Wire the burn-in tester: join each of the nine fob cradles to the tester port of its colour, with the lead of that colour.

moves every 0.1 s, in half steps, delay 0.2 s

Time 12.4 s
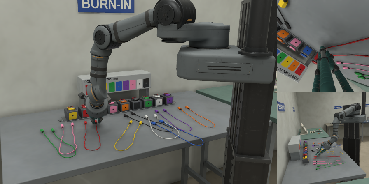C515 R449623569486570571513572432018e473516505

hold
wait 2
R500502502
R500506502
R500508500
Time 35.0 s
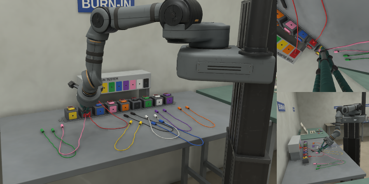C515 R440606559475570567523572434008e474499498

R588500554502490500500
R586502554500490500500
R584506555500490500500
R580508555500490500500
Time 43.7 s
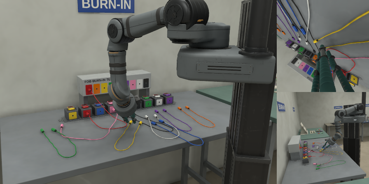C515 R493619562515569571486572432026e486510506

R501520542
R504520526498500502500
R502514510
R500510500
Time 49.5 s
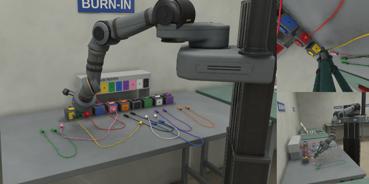C515 R424618568461570560538572442008e472512506

hold
R502500502
hold
hold
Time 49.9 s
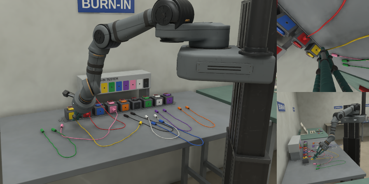C515 R423619569461570560538572442008e472515508

hold
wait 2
R497500507
R492500514498500500500
R491500518
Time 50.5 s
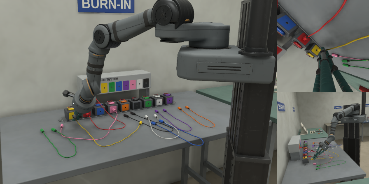C515 R423619569461570560538572442008e472515508

R493500515
R494498515
R494498513
R493496517502500502500
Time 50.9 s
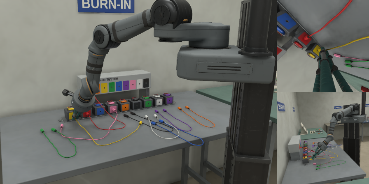C515 R422619572461570560538571441008e472516510

R490494524
R487494531505500503500
R487492533
R489490530
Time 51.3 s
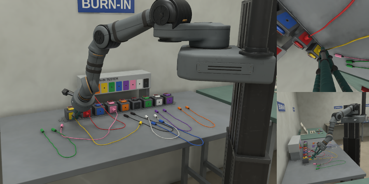C515 R421619573461571559538571441008e472516512

hold
R494496513504502501500
R498500502504500501500
R498500498502500502500
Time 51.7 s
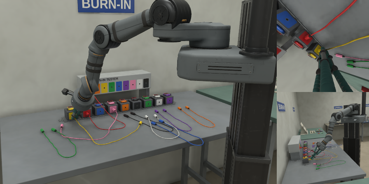C515 R421619574461571558539570440008e472516513

R500500500
hold
hold
hold
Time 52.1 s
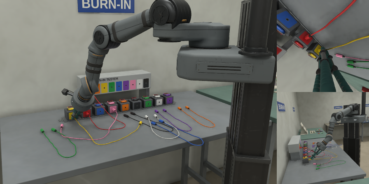C515 R421619574461570559538571441008e472516512

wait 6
R500500498500500500520
hold
R502498498
R503494495
R509482484
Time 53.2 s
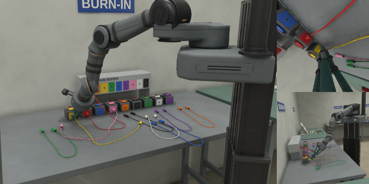C515 R421619574461570559538571441014e472516512

R519468470
R537454453500506500500
R553446442500514500500
R571454443502522498500
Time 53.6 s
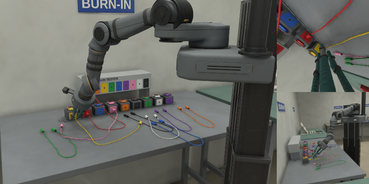C515 R423616571461570559538571441028e473511509

R585470453502526498500
R598486469502528498500
R609494483502532500500
R614500493502534500500
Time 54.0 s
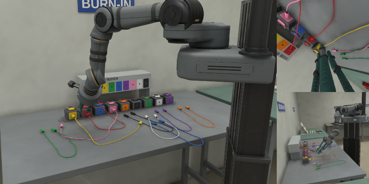C515 R437606559469570564530571437028e476499499

R615504497500536498500
R613506499500536498500
R613506499502536498500
R615506499502534498500
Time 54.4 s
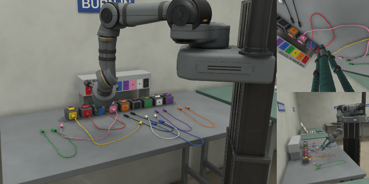C515 R457605556481570569517572432028e481496497

R613506497502532498500
R613508499502530500500
R609514500500528500500
R594532502500524498500
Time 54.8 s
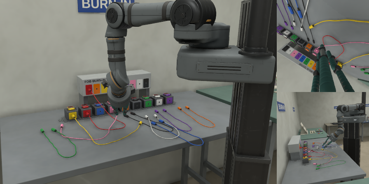C515 R484607556501570572499572430028e486497499

R572550506500518498500
R542554507502512498500
R517546505
R504526501
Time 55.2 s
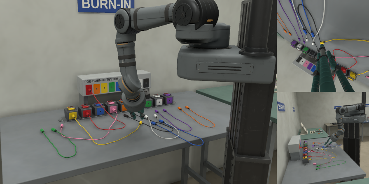C515 R504613556513570570487572432028e493503504

hold
hold
hold
hold
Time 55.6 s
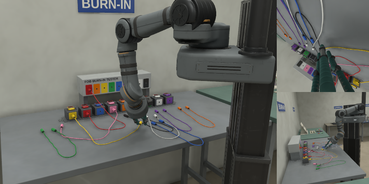C515 R506619557516569571486572432028e494510505

R494504515498500502496
R491508528498500502492
R490514536
R492518536500498500494
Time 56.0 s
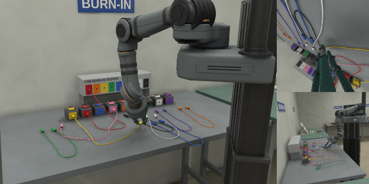C515 R506620559515570570485572432026e494510506

R495518531
R498516525
R501516516
R499512508
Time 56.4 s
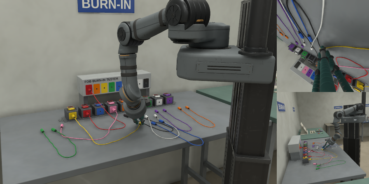C515 R504623565515570570485572432018e495513511

R500510502
R500510500500500500483
R500512500
R500514500
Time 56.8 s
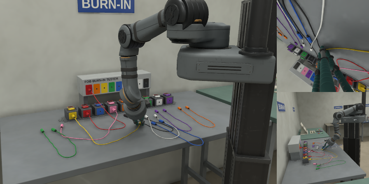C515 R504625567514569571486572432017e495515512

hold
hold
hold
hold
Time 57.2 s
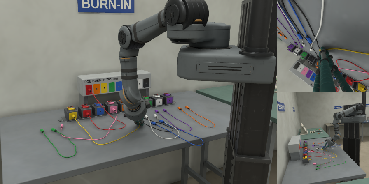C515 R504626567515569571486572433009e495516512

hold
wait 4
R496488503
R491462508498496500500
R485426517498488500500
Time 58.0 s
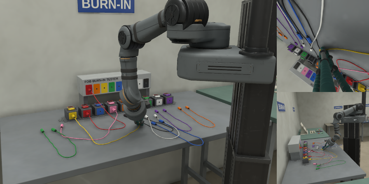C515 R504626567515569571486572432009e495516512

R477406520500482500500
R461406533500476500500
R445420548500470500500
R430438563500466500500
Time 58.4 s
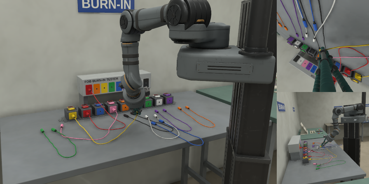C515 R500610571507570571492572431009e497502514

R422452568500464500500
R418460569500464502500
R417464571500464502500e511482527
R417468575500464502500
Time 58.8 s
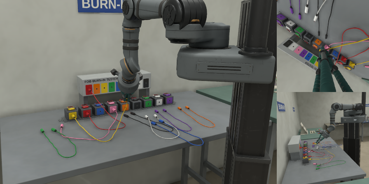C515 R488598582493570571508571430009e499489518

R422474578500468502500
R429488583500474502500
R438504586500480500500
R455510571500488502500
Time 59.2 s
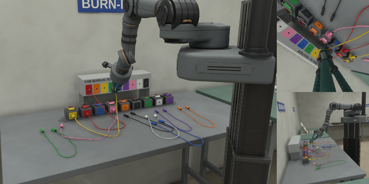C515 R469591600474570567525572435009e499487525

R470510550500494502500
R486506523
hold
R500502500
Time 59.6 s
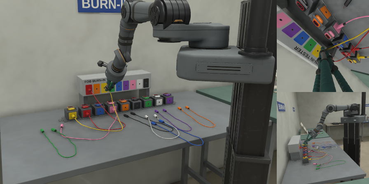C515 R461592614469570564530571437009e497492534

hold
hold
hold
hold
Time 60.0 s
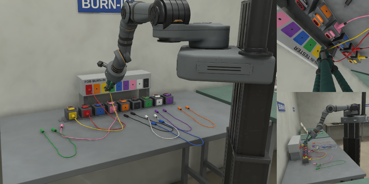C515 R460593614469570564530572437009e497493535

hold
R497500507
R494500513502502500500
R493500515
R490500514
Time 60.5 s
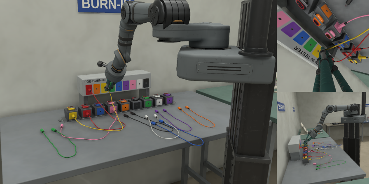C515 R460593615469570565530572437009e496493535

R492498514500500502500
R494498513
R493496517
R492498522504500501500
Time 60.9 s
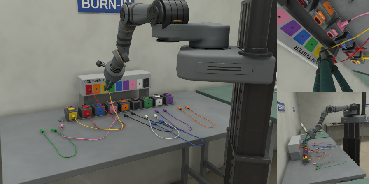C515 R459593617469570565530572437009e495495537

R490496526
R489494528
R488492526504500501500
R490494526
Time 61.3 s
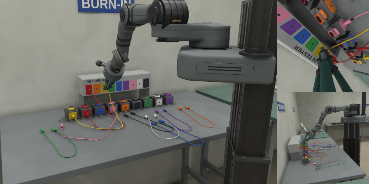C515 R458593619469569565530572437009e495496538

R494498515504500501500
R499502504502500502500
R500502502
R500502502
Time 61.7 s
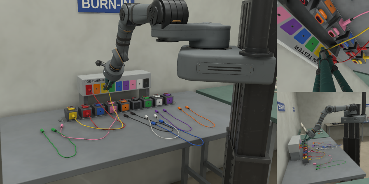C515 R458593619469570564530571437009e495495538

hold
hold
hold
hold
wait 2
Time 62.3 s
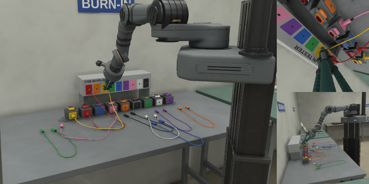C515 R458593619469569565529572437009e495495538

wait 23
R500502500500500500519
R500500500
R500498498
R501496496
R509490480
R520482462
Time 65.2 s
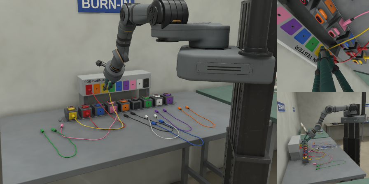C515 R458592619469569565529572437020e495495537

R534474439
R546470423
R555476418
R563488420
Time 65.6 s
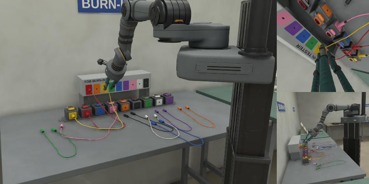C515 R462589611469569565529572437028e498489533

R574502435500502498500
R585514453
R596524478
R600530501498502500500
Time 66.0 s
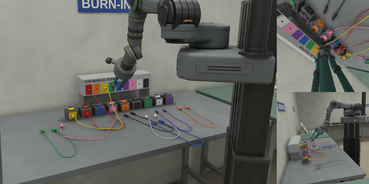C515 R475586594469569565529573438028e506481524

R600534517
R599536522e571524561
R599536524500502500500e573524573
R598534526e581526561
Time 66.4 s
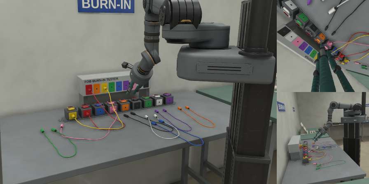C515 R493590592470569566529572437028e520484529

R599534524e590530550
R599534524500502500500e590534539
R597538524
R590544525
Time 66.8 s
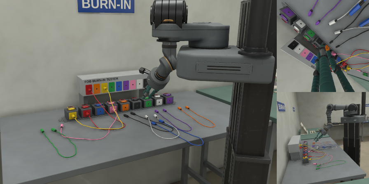C515 R517599598470569566528572437028e537490542

R575556524
R556566521
R529560513
R510546509
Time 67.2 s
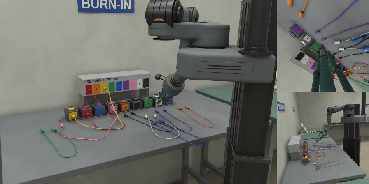C515 R536609603471569566528572437028e554500547

R501526504
R500508500
hold
hold
